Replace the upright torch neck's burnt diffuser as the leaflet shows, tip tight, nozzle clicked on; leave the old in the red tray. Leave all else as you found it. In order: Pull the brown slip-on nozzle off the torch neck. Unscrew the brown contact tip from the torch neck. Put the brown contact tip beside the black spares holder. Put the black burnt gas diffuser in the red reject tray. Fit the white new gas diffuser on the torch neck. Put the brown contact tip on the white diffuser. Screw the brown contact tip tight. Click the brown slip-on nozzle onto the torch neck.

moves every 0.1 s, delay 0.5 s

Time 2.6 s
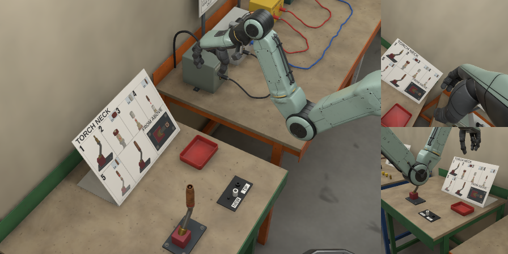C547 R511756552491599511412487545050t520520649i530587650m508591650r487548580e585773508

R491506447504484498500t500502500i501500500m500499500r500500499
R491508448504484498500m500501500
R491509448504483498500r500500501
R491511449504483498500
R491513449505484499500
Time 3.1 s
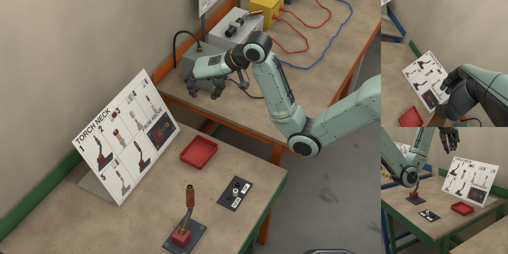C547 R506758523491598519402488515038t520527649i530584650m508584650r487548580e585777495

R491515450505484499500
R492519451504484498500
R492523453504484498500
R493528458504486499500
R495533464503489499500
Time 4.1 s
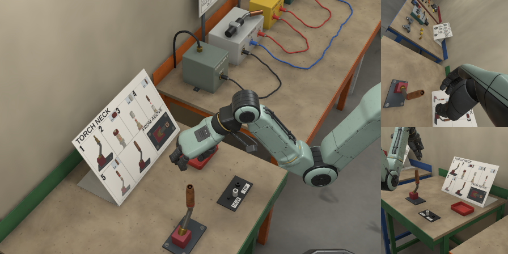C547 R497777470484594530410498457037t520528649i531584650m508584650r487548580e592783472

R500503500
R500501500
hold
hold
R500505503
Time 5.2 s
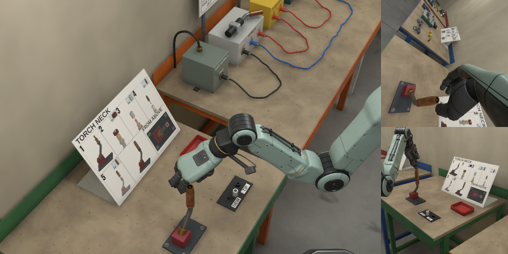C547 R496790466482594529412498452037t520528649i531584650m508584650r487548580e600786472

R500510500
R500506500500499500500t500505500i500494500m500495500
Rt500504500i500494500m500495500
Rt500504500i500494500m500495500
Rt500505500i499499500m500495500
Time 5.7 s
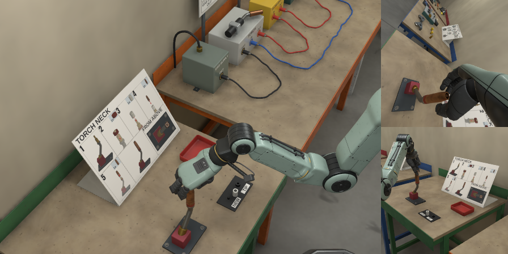C547 R496801467482594530412498453034t520530649i531583650m508583650r487548580e606788473

Rt500501500i499497499m500499500
Rt501514496i498490497m500494497r500500498
Rt502525491i498484495m500489495r500500496
Rt502527490i498484495m499488495
Ri497483495m499488495r500500496
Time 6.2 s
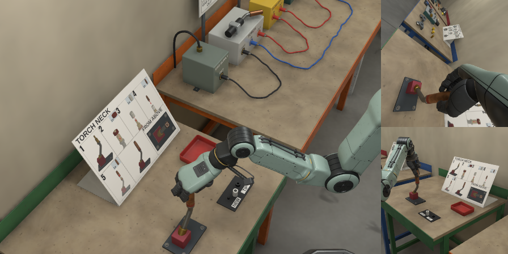C547 R496803467481594529412497452021t520536649i531577651m508575650r487548580e607788473

Rr500500497
Rt503526491r500500497
Rr500501497
R501496500
R501493500r500501497
R500489500t503528490i497482494r500501497
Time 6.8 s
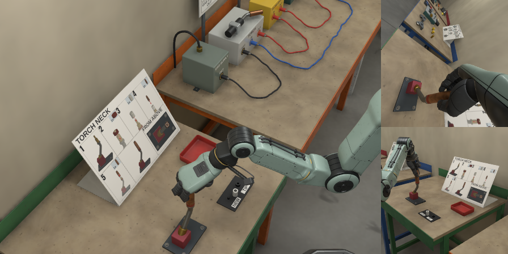C547 R496803467481594529412497452017t519538649i531575651m507573649r487548574e607788473

R500485501t503531488i497480493m500487494
R501485500t503535485i496478491m500485493r500501498
R502490500t504536484i496477491r499502499
R501496500t504533486i496479492m499486493r499502499
Rt503526491i497482494m499490496r500501499
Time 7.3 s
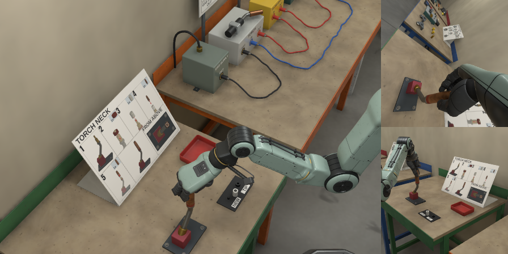C547 R495802467482594529412498452017t520538649i531576651m507573649r487550570e606788473

Rt503529489i496481493m500488495
Rt503525491i497483494m500490496
R501498500t503523492i497484495m500491496
R500493500t502520494i498486496m500493497
R500486500
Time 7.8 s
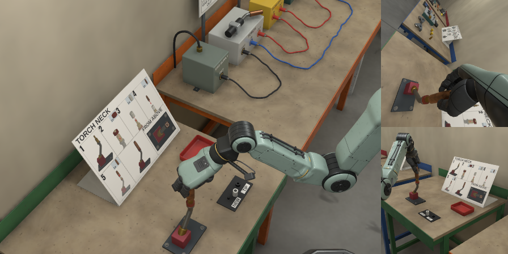C547 R496798467481594529412497452016t520539648i532575651m507573649r486552567e604787473

R500475501i497485495
R501465500t501516495i497488496m500495498
R501465500t502517495
R502472498t502518494i497487496m500494498
R509485494
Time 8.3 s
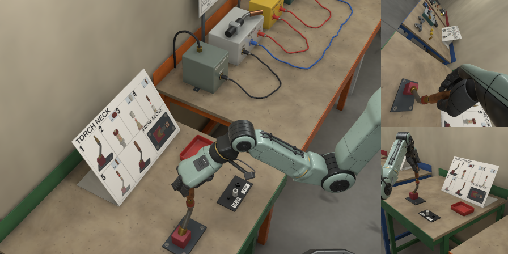C547 R496795467481594529412497452017t520538649i532575651m508573649r486552567e603787473

R517499490t502517495i498488496m500495498
R524517486500499499500
R528530482500498500500t502516495
R528538483500497500500
R525542485500497500500
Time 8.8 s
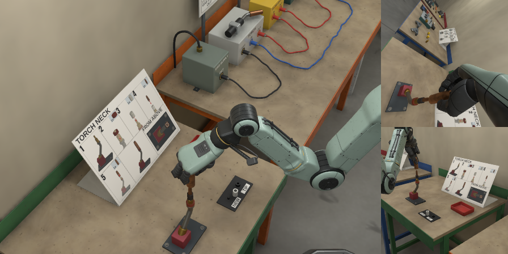C547 R497780466481594529412497452018t519538649i531575651m508573650r486552567e595784472

R521546487500497500500
R518548489500497500500
R515550491499497500500
R512551493499496500500
R508550496500496500500
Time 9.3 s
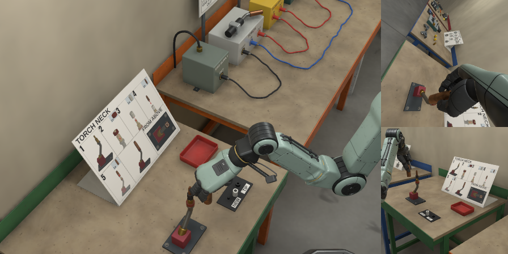C547 R511797458480594529414498449018t519537649i532575651m508573649r486552567e616790471

R505547497500497500500
R503541498
R502532499499499501500
R501520500
R501511500
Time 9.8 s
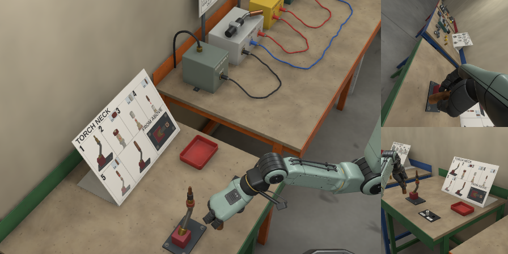C547 R519824453479594528417498444018t519537649i532575651m508573649r486552567e634792474

R500505500
hold
R499500500
hold
hold
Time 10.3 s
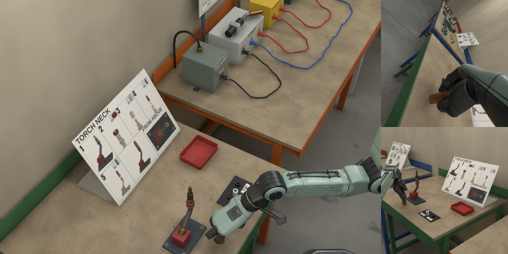C547 R520840453478594527418497442018t519537649i532575651m508573649r486552567e638792475

R500501501499500500500
R500503501498500500500
R500504501497500500500
R500505500496500501500
R500506500
R500505500t502512497i498491498m500497499
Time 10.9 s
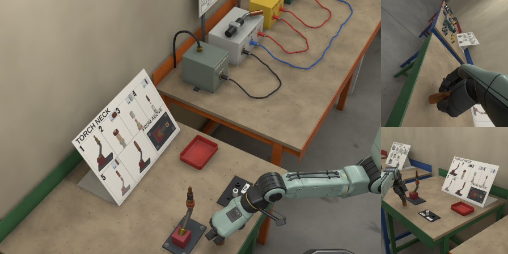C547 R519841453478594526418497442018t519537649i532575651m508573649r486552567e638792475

R499502500500499500500t501504499i499497499m500499499
Rt500499500i500500499m500501500
R500500500i500501500
Rm500501500
Rt500499500i500501500m500501500
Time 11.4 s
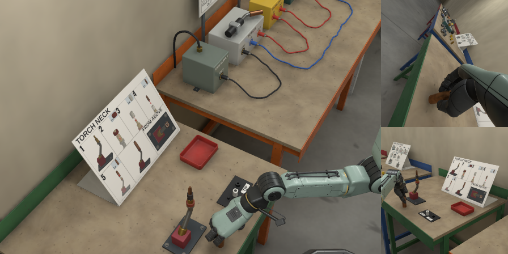C547 R519844453477595522418494443018t519537649i532575651m508573650r486552567e639792475

Rt500497500i500503500m500503500
Rt500493500i499507499m500507500r500498504
Rt500492500i499508499m500510500r500497507
Rt500495500i499505500m500507500r500497508
R500498500m500503500r500499507
R500493500r500500505
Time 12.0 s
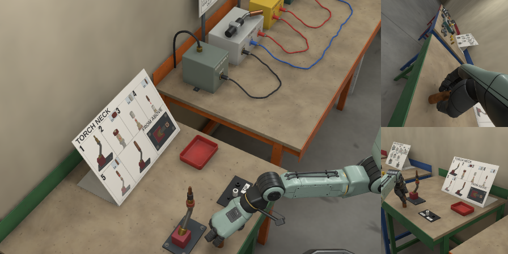C547 R519844453477595522419494442023t519535649i532578651m508576650r486552567e639792475

R500486500i500499500r500500503
R500479500r500500502
R500477500
R500483500
R500490500
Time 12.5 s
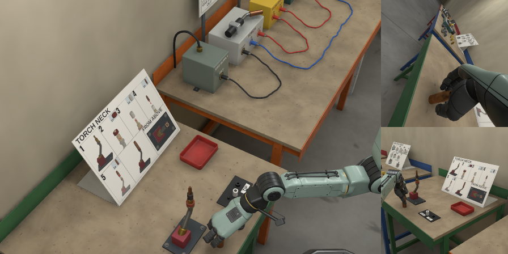C547 R519843453477595522419494442039t519527649i531585650m508585650r487549577e639792475

hold
hold
hold
hold
Ri500501500
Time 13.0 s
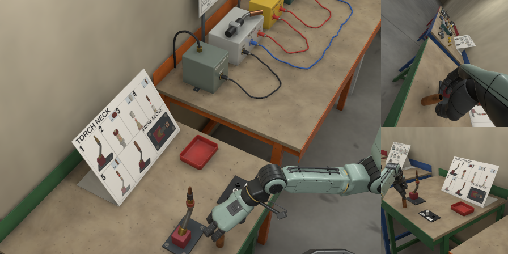C547 R519834453477595522419494442039t519527649i531585650m508585650r487549579e638792475

Rt500493501i499509501m499492496
Rt500480502i495524502m498478479
Rt500468500i495533499m499469457
Rt501469497i492528496m501479450
Rt501480497i493516496m501494469
Rm501498488
Rm500499495
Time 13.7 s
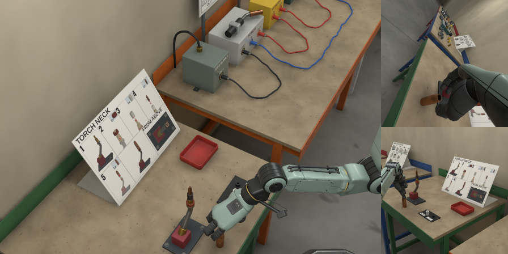C547 R519833453477595522419494442043t519523650i530591651m507579646r487549579e638792475

hold
hold
hold
hold
hold
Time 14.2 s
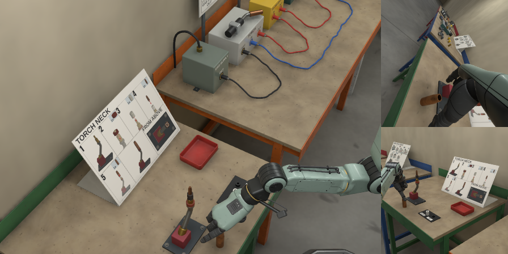C547 R519833453477595522419494442082t520487648i520625648m508552594r487549579e638792475

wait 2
R500494500500501500500t500506501i500492502
R500487501t500509501i500489502
R498476501498504499500t500511501i500487501
R496466502496507497500t500511500i500489500
R492458505494511496500t499511500i499490500
R487454508493513495500t499510500i499490500
R482453511492514494500t500510500i500490500
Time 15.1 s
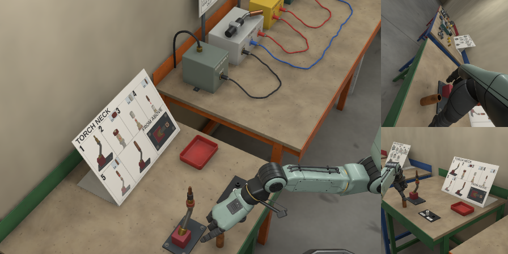C547 R519831453477595522418494443076t520491648i520620650m507552590r487549579e638792474

R478456514492514494500t500510500i500490500
R473460517492514495500t500510500i500490500
R470464519493514495500t500510500i500489500
R469472520494513495500t500509500i501489500
R471482519494511496500t500510500i501489500
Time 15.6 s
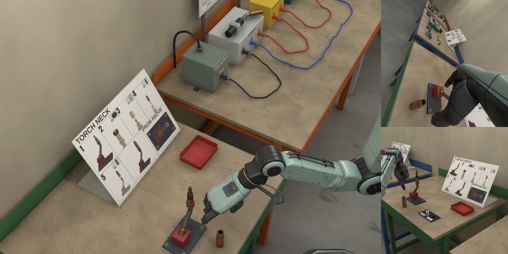C547 R515810455486598515409494459049t519508649i519601650m507552590r487549579e623791473

R477494515496507498500t500510500i500494500
R484505510499504499500t500500499m500501500
R492514505500502500500t501505499i501492499m500501498r500500499
R497518502t500502500i500496500m500501500r500500501
R500516500i500495500r500500501
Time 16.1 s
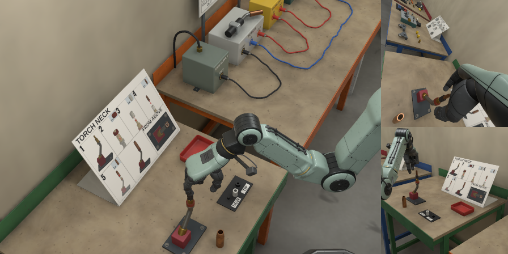C547 R501792464499600503401499484026t519524649i520585650m507552590r487549579e598785474

R501511500t499503500i500496500m500500501
R501506500t500504500i501494500
R500502500t500505500i501495500
Rt500504500i500495500
Rt500504500i500495500
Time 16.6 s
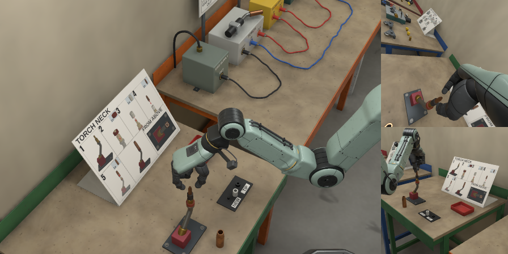C547 R494797468501600500401501489014t520531648i521577650m508553589r487549580e597785475

Rt500504500i501495500
Rt500505500i500499500
Rt500505500
Rt500502499i501495498r500500499
Rt501507497i502488496m500500497r500500497
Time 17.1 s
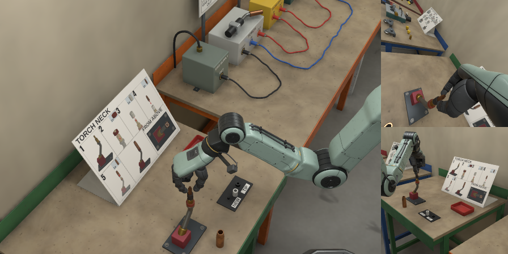C547 R495799468500600500401500489005t519537649i521569650m508553590r487549580e598785475

Rt501512496i503483494m500500496r500500496
Rt501514496i503482494r500500496
Rm500500496r500500497
Rm500500496r500500497
Rr500500497
Rm501500496r500501497
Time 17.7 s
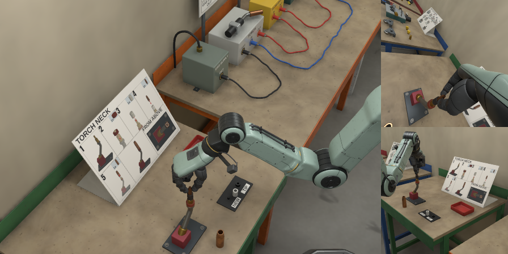C547 R494799468500600500401500489000t520541648i522567650m508553588r487549578e598785475

Rr500501497
Rm500500496r500501497
hold
Rm500501497r500501498
hold
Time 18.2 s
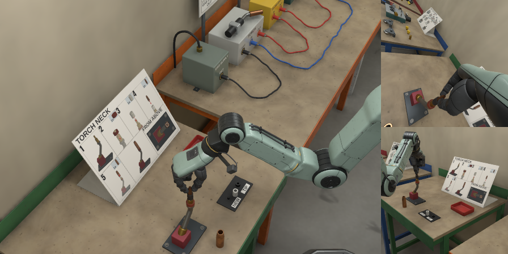C547 R494799468500600500401500489000t519541648i522566651m508553582r487549573e598785475

Rt502514496r500501498
hold
hold
R501500500500486500500t502517494i503481492
R501500499500472500500i503480492
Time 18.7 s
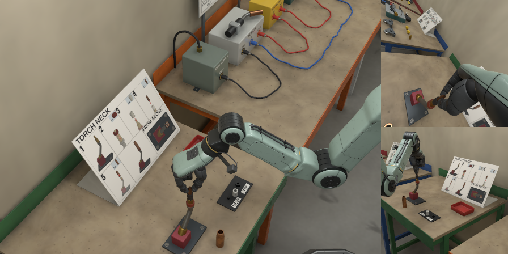C547 R494799468500600500401500489000t520541648i522566651m508554576r486551568e598785475

R501500500500465500500t502517494
R502500500500461499500
R502500500499459499500
R502500500499457499500
R502500501500457500500
R502500501500461500500
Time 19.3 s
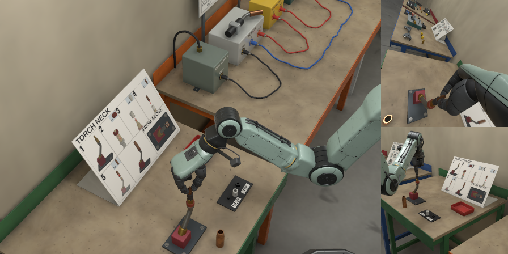C547 R494799468499600501410500456000t519542648i522566650m508554576r486551567e594784478

R502500501500467499500t502513496i503485494
R502500501500481499500t501504499i501495499
R502500501500496499500t500499500i500501500
R502500501500513499500
R501500501500527499500t500499500
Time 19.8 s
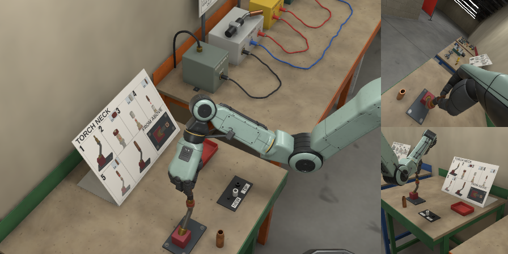C547 R494799467499600501467500406000t519542648i522567651m508554576r486551567e579775484

R501500501500537500500t500499500i500500499
R501500501500543500500t500497500i499502499
R500500501500544501500t500494500i499506499m500499503r500499504
R500500501500542501500t501496500i499507499m500498505r500497507
R500500501500540501500m500499509r500498509
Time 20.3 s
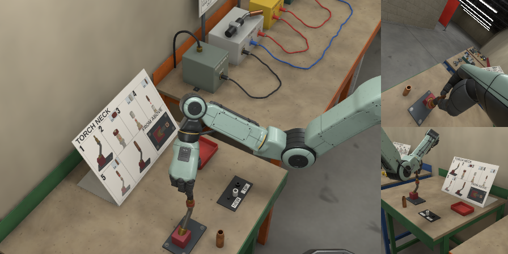C547 R495799467500600500463500407002t519540648i522570651m508554576r486551567e579775484

R500500500501539501500t501501500i500501500r500499507
R501500500501538500500m499501505r500500505
R501500500501538500500m499500503
R500500500501538500500m500500503
R500500500501538500500r500500501
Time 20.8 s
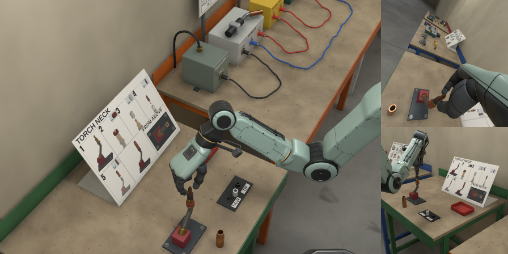C547 R495799468500600499408500462010t519535648i521577650m508552582r487549574e595784478

R500500499501539500500t500501500i500499500m500500502
R500500499501541500500t500503500i500496500
R500500500501541500500
R500500500501539500500t499503500i500496500
R500500499501535499500t499503500i500496500
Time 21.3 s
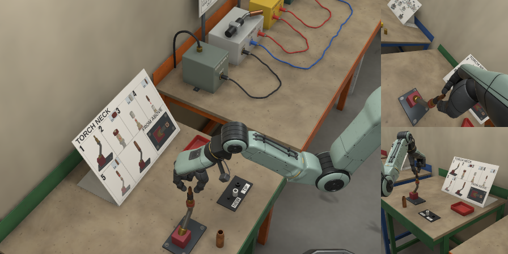C547 R495799468500600499405501533009t520536648i521576650m508552588r487549579e599785470

R500499499501523499500i501496500
R500499500501509499500t500503500i500496500
Rt501499500i500499500
Rt501507498i501493497m500500498r500500498
Rt502514496i503486495m500500496r500500496
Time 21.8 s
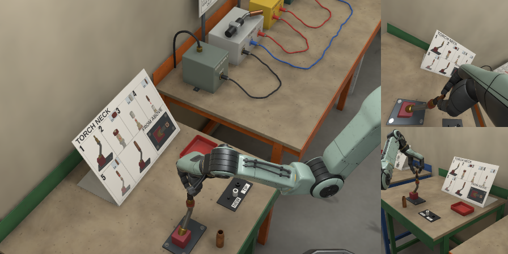C547 R495799468499600499452500588002t519540648i521571650m508552589r487548580e589780462

R500500500500490500500t502517495i503484494
R500500500500477500500t501515495i502486495m500500496r500500496
R500500500500467500500m500500496r500500497
R500500500499461500500m500500496r500500497
R500500500499459500500m500500496r500501497
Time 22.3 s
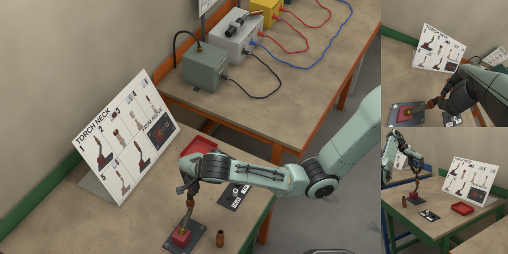C547 R495799468500600500459500591000t520542648i522568650m508552587r487549578e587779461

R500500500500460501500t502513496m500500496r500501497
R500500500500461501500m500500496r500501497
R500500500499462500500
R500500500499462500500m500501497r500501498
R500500499499462500500
